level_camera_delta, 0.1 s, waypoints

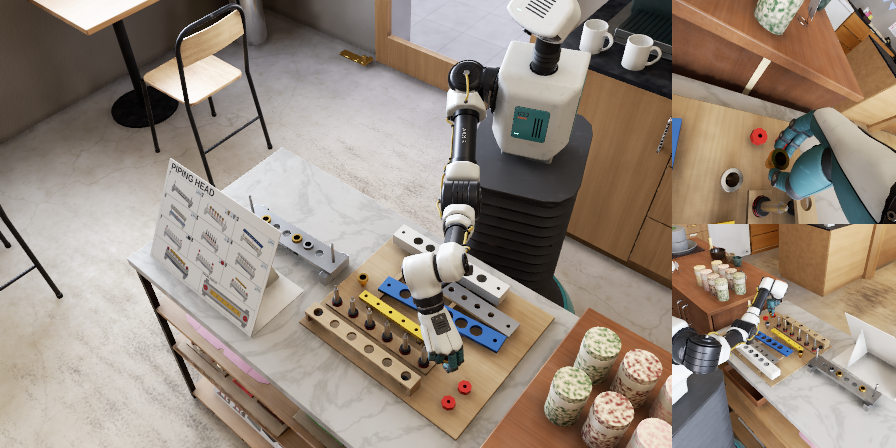R 172 1270 780, 0 100 0, 38 0 -92, 22, tips 15 28 124, 24 66 125, 6 63 125, -10 41 57, -21 40 52. Base. Camera 2160, -4 73 69, 100 6 0

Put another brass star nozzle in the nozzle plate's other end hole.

R479471525500500501486t501515496i499494499m500493497r500500499l500501499 B500500500
